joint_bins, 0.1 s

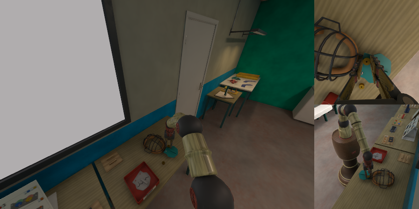R joints 9 32 29 74 0 45 -165, 685 -100 909, 0 0 -100, -41 -91 0, 25. Torso joints 255. Base. Camera 68 169 1770, 83 -21 -52, -24 -97 0

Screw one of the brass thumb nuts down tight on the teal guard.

128 128 128 128 128 128 128 42 128 128 128 128
